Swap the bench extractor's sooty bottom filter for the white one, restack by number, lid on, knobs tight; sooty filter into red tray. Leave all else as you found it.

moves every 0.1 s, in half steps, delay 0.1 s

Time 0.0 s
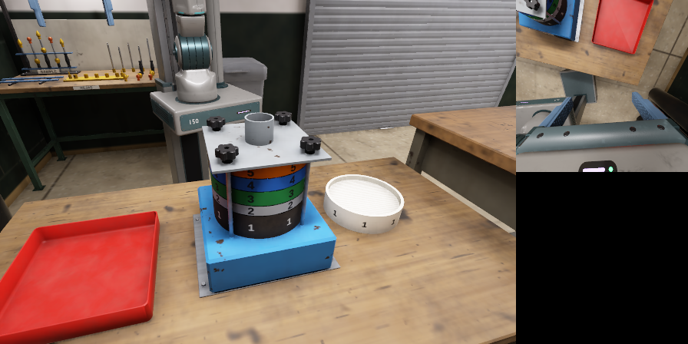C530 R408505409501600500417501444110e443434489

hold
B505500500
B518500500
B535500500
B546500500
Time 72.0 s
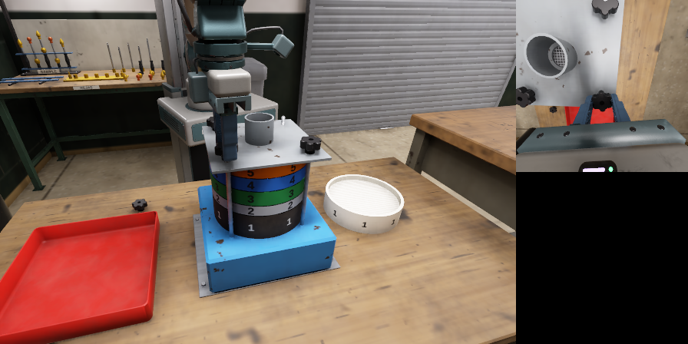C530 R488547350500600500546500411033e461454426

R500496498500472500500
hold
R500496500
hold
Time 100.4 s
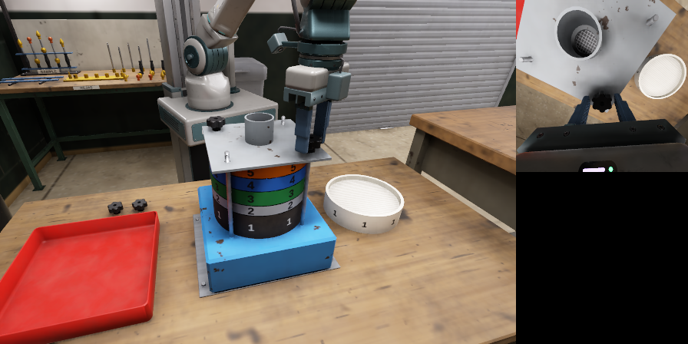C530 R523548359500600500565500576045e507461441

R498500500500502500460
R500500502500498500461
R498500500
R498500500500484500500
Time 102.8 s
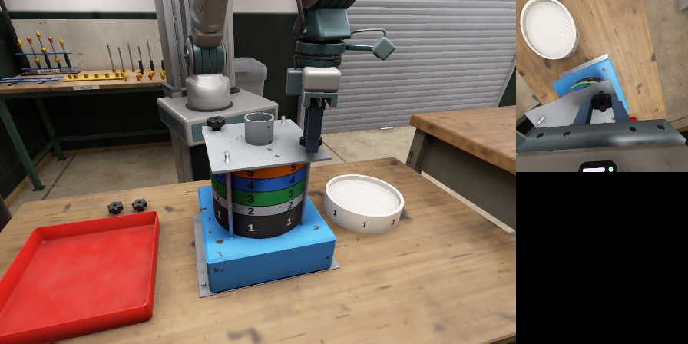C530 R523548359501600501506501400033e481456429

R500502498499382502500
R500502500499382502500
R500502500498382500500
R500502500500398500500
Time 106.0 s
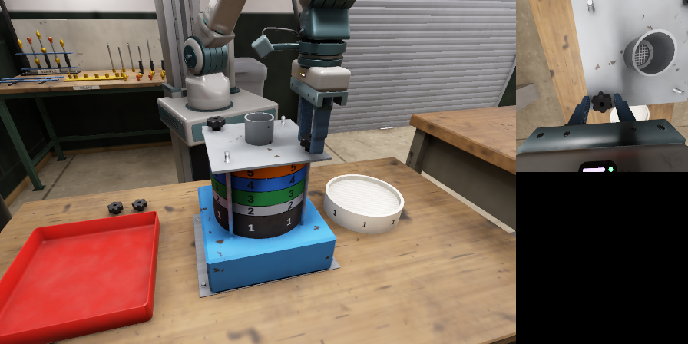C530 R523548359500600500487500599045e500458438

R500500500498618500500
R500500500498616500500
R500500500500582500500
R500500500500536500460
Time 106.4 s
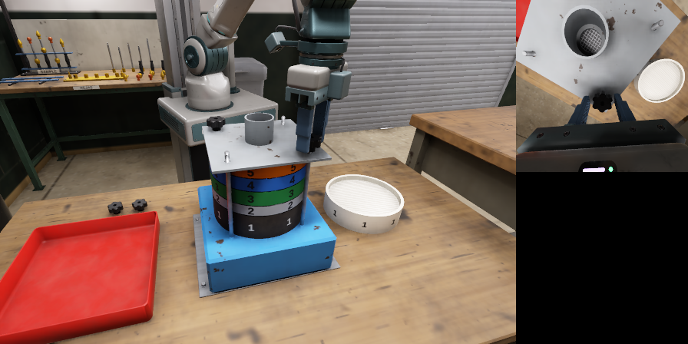C530 R523548359500600500565500576045e507461441

R498500500500508500460
R498500500500500500490
R498500500500498500490
R498500500500498500490
R498500500500466500500
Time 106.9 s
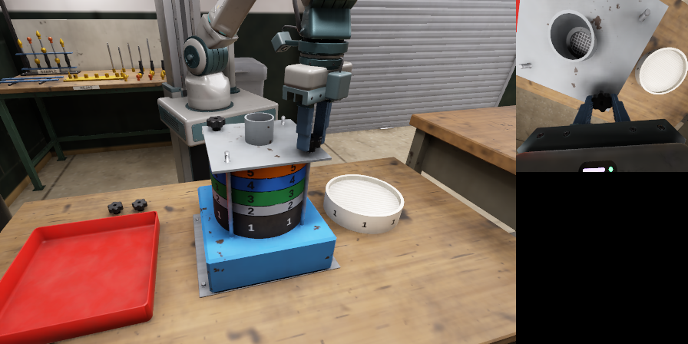C530 R523548359500600500571500570033e508462441

R498500500500418500500
R498500500502390500500
R498500500502384500500
R498500499502384500500
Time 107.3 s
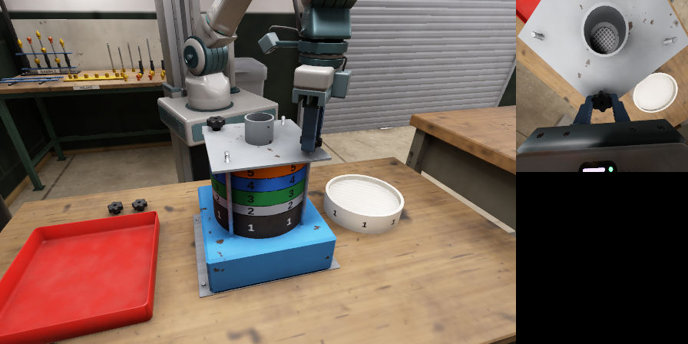C530 R523548359500600500529500596033e504460440

R498502499502384501500
R498502499502382501500
R498502499502382501500
R498502499502384501500
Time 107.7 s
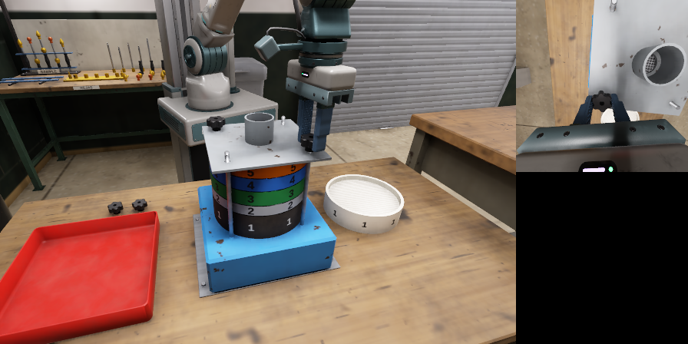C530 R523548359500600499446501584033e497457437

R498502499503384503500
R498502499503384503500
R498502499503384503500
R500502498501384504500
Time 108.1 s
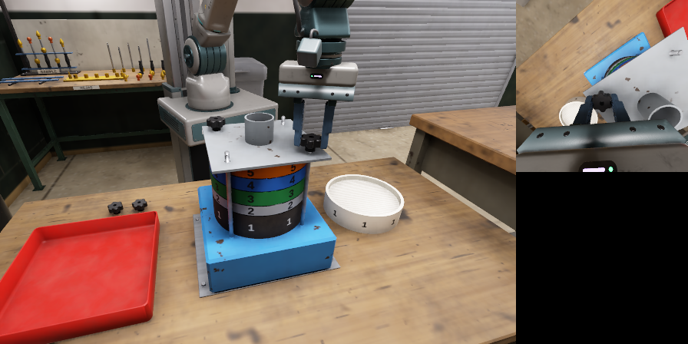C530 R523547360501600499401501514033e491456435

R500502498501384504500
R500502498501382504500
R500502498501382504500
R500502498499384504500
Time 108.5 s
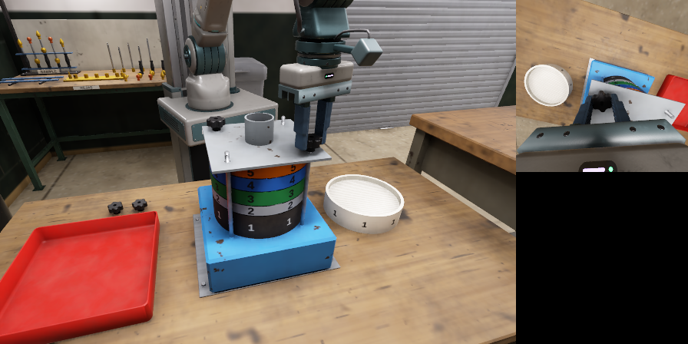C530 R523547360502600500425501434033e485455432

R500502498499384504500
R500502498499384504500
R500504498499382502500
R500504500500382500500e483502490
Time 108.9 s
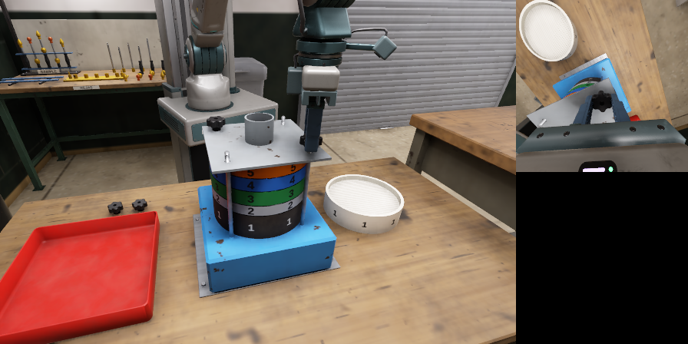C530 R523547359500600500501500400033e480456429

R500504500500386500500
R500500500500418500500
R500496500500464500500
hold
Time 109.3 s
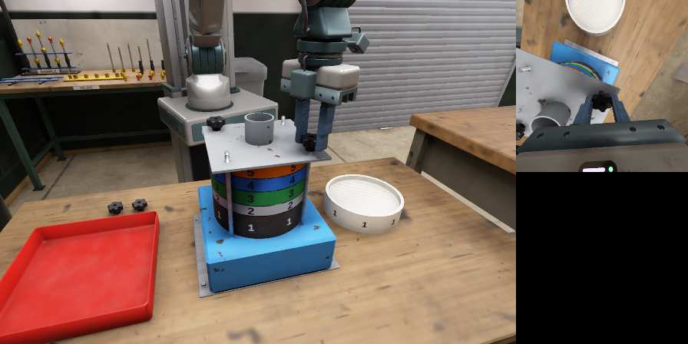C530 R523547359500600500570500429033e476456427

hold
hold
R500480500
R496458501500502500500
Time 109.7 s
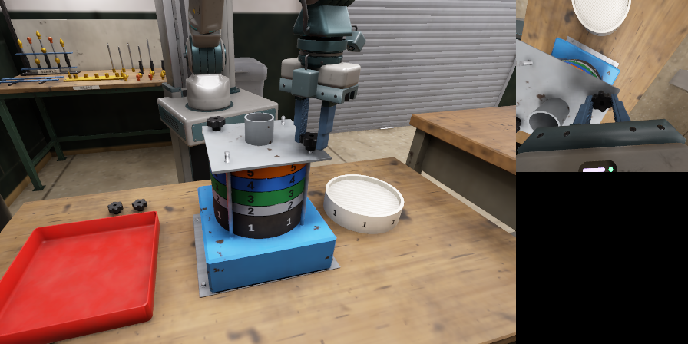C530 R523547359500600500573500431033e476456427

R477444506500518500500
R450442513500536500500
R418450519500548500500
R395464526500554500500
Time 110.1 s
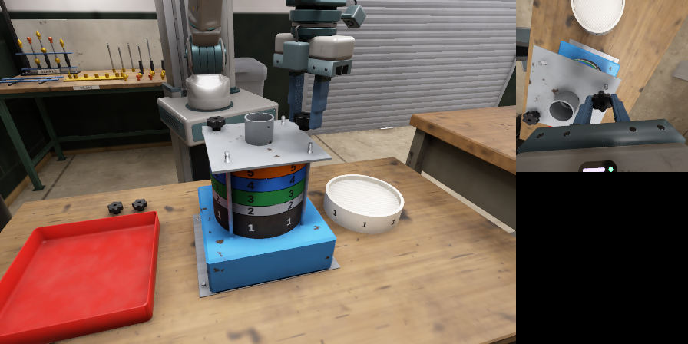C530 R518536360500600500563500422033e473451432

R386478529502558500500
R384486529502558500500
R382496530500558502500
R382502530500558502500
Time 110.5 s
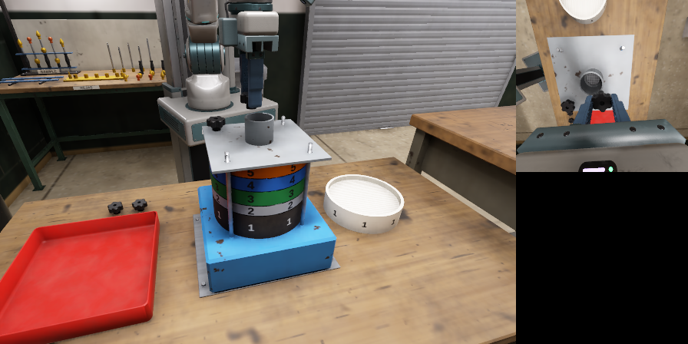C530 R494531366501600500526500403033e465443444

R382508530500556500500
R382514530500556500500
R384522529500558502500
R386526529500558502500
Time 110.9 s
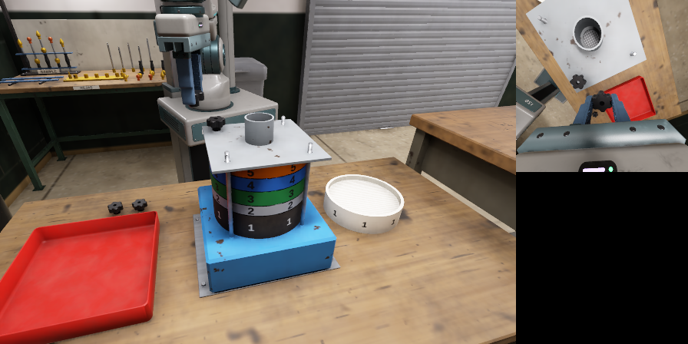C530 R469532372501600500484500401033e458439452

R386532529500558500500
R387536528500558500500
R389542528500556500500
R393548527500556502500
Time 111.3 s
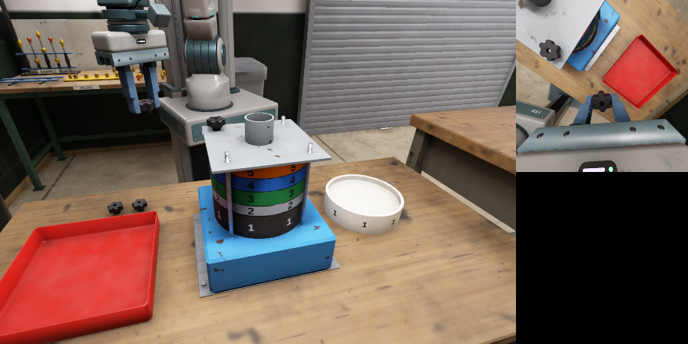C530 R444539378500600500443500418033e454438454

R398556528500558502500
R401564525500558500500
R405572524500556500500
R411578522500556502500
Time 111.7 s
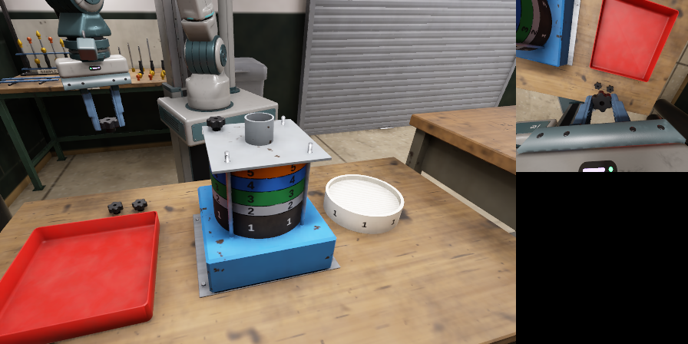C530 R422551384500600500414500449033e448440449

R419586520500558502500
R426592519499558502500
R436600518498558500500
R446606516498556500500
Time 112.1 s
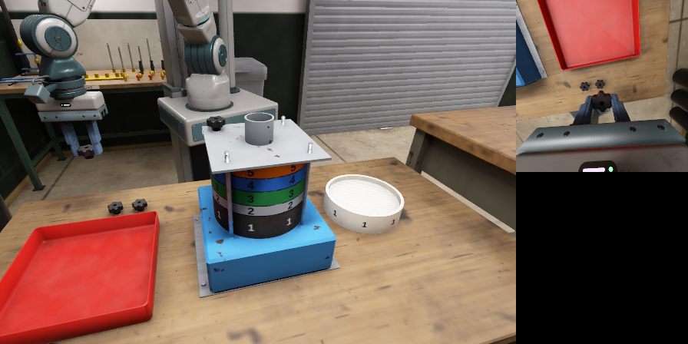C530 R404570388500600500401500490033e440448437

R457612511500556500500
R467614508500556502500
R479614505499556502500
R488606503498552500500
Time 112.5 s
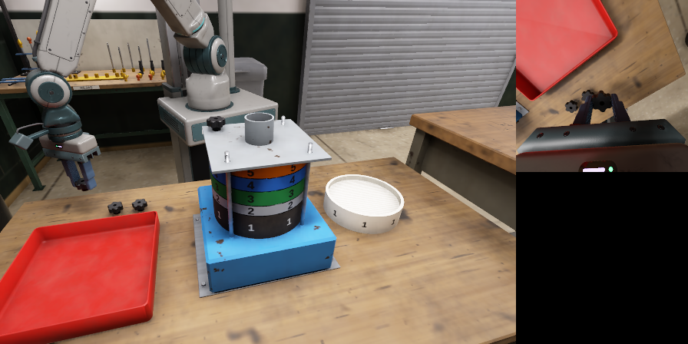C530 R394594391500600501405500532033e430462423

R495572503500532500500
R498536500
R502516500
R502512500
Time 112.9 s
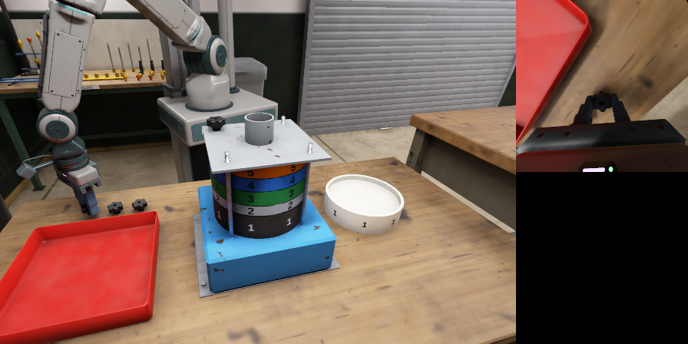C530 R392610391500600501416500555033e425473415

R500508500
hold
hold
R500502500500500500515
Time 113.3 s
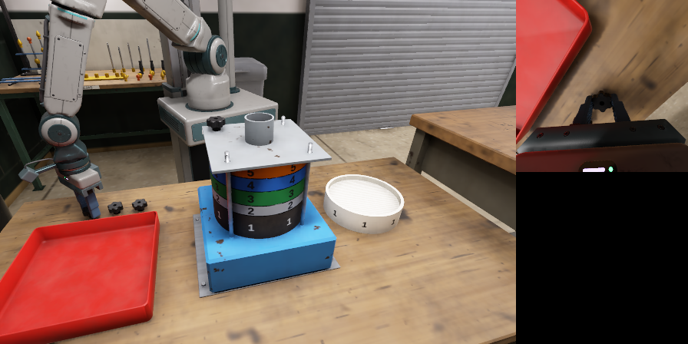C530 R392612391500600500416500554033e424475415

hold
hold
hold
R500494502
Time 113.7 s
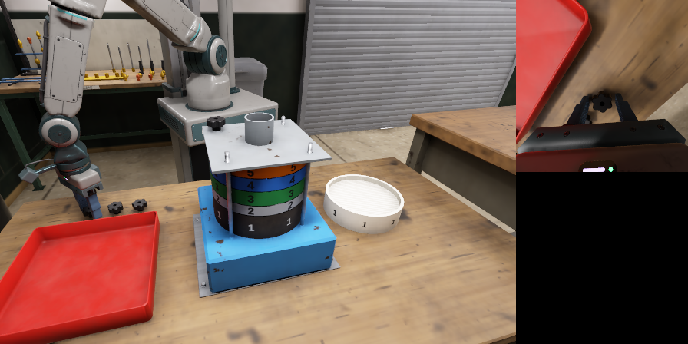C530 R392612391500600500416500554048e424475415

R500472500
R504444499500504500500
R516412496500524500500
R529392493500544500500
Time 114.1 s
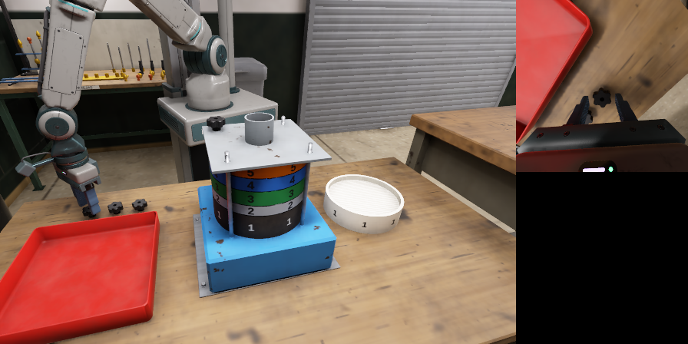C530 R393606391500600500417500555048e426470417

R548388488500554500500
R565394486500556500500
R579404484500556500500
R587412484500556500500
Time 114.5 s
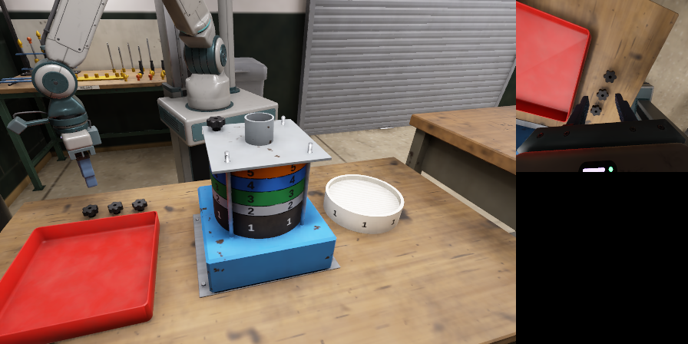C530 R402583389500600500442500581048e445456424

R593418485500556500500
R597422486500556500500
R600426487500556500500
R603430491500556500500
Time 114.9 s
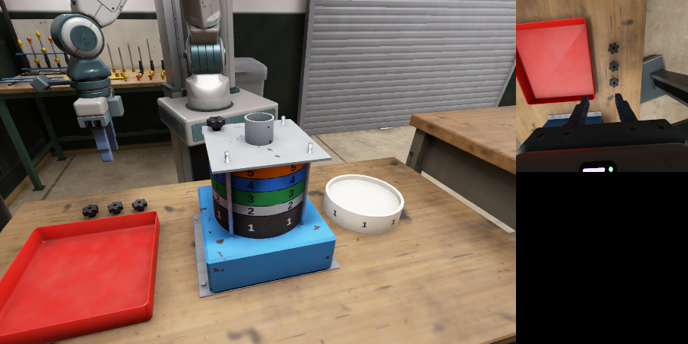C530 R422565386500600500479500598048e464447436

R607434492500556500500
R610438493500556500500
R610442495500556500500
R611444497498556500500
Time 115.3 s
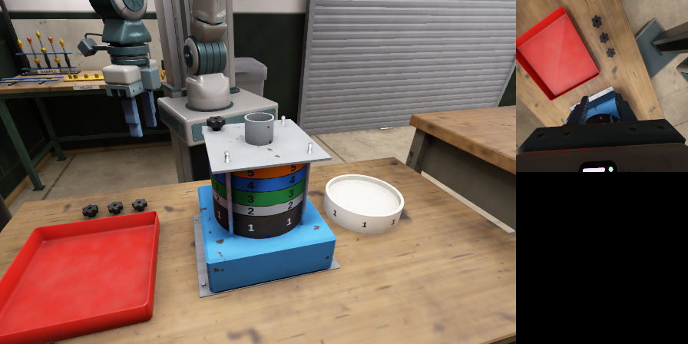C530 R444550384500600500520500598048e476442450

R614448500498556500500
R613454505500556498500
R598470504500548498500
R575486504500536500500
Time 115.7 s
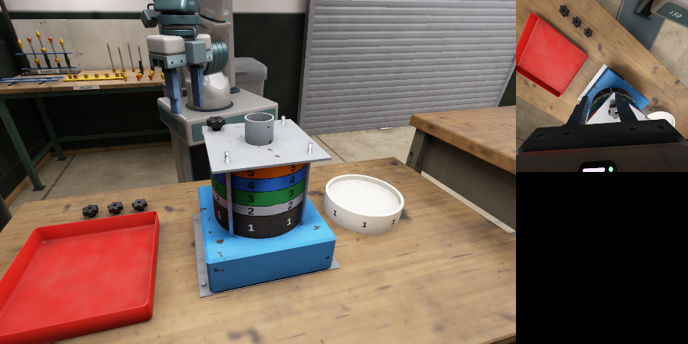C530 R468539385500600500558500582048e483440461

R542496504500520500500
R515500500
R500500500500502498500
hold
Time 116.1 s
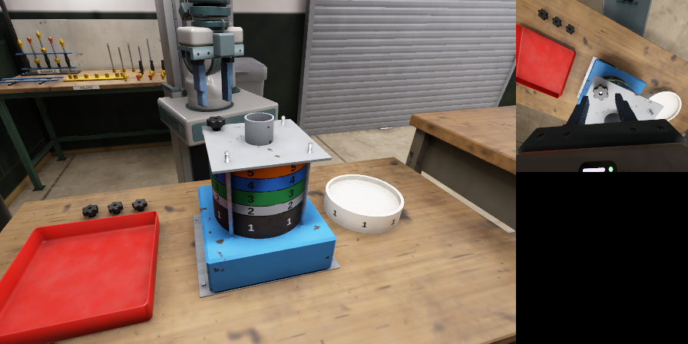C530 R479537386499600500571500571048e487440464

hold
R501520496
R502542491
R502552493
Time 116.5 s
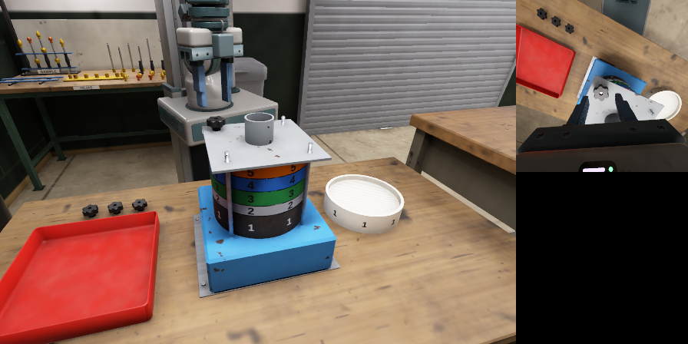C530 R479539385500600500571500570048e488441463

R500548498
R498532500
R500516500500498500460
R502506500500500500460
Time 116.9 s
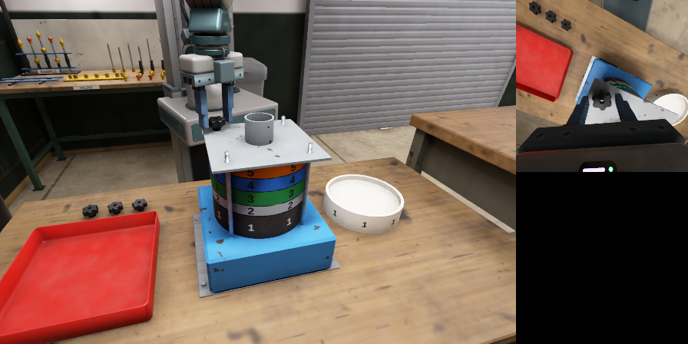C530 R479548385500600500571500570048e492444458

R500502500500500500460
R500500500500500500490
R500500500500492500490
R500500500500454500490
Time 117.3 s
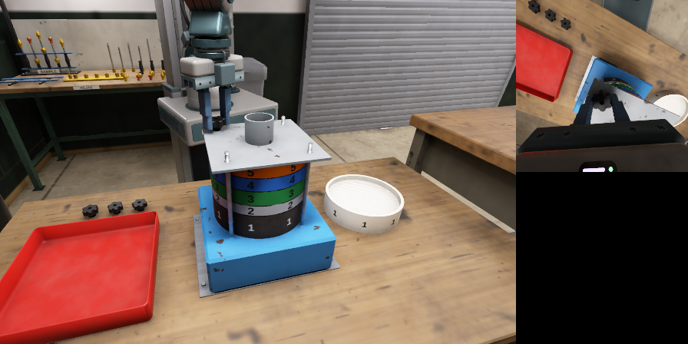C530 R479549384500600500571500570033e492444458

R500500500500414500500
R500500500502392500500
R500500500502388500500
R500502498502388501500
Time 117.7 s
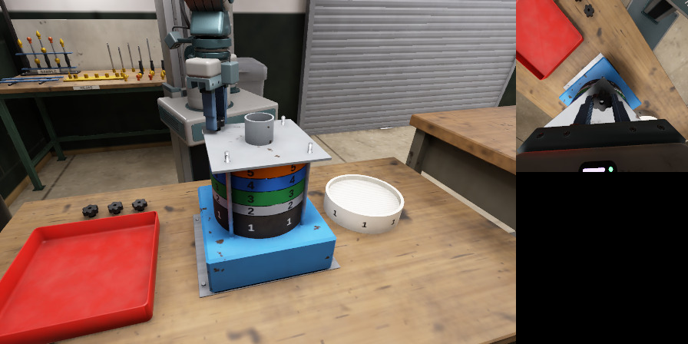C530 R479549385500600500526500597033e486442457

R500502498502388501500
R500502498502388501500
R499502496502390501500
R499502496502390501500
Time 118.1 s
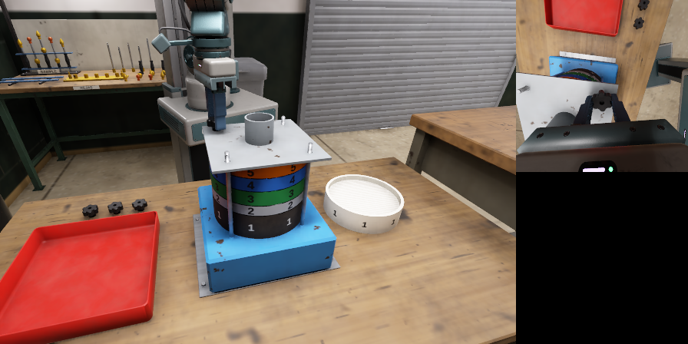C530 R479549385501600499455501589033e479440457

R501502496502388501500
R501502496500388502500
R501502496500388502500
R500502494500388502500e494500493
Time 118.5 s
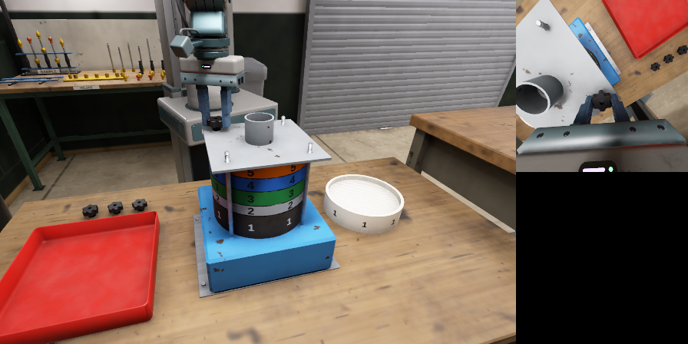C530 R479549385501600500402501518033e474439456

R502502493500388502500
R503502495500388502500
R503502495499388502500
R505502495499390502500
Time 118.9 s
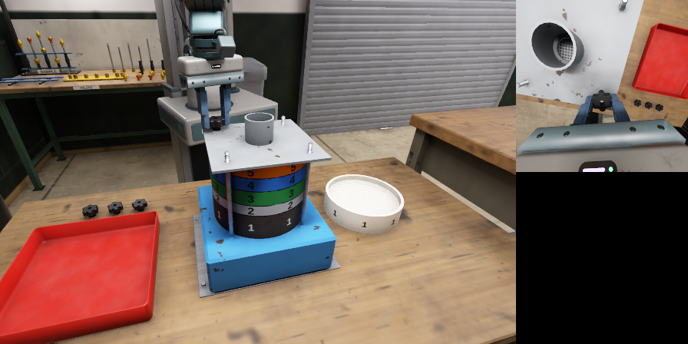C530 R479549385501600500420501439033e471439455

R505502495499388502500
R505502495499388502500
R507502496499388502500
R507502496498388500500
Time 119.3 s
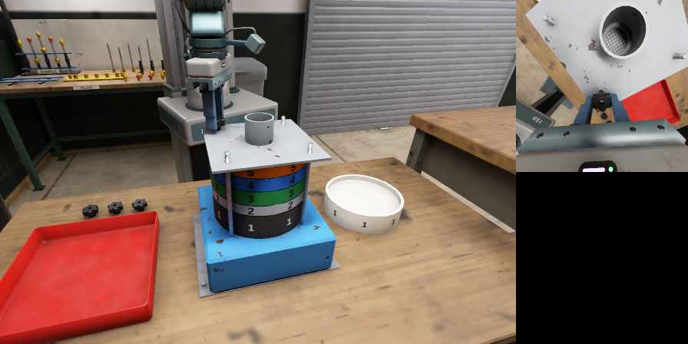C530 R478548385501600501490501400033e468438454

R508502498498388500500
R506502499498388500500
R506502499498396500500
R506502499498434500500
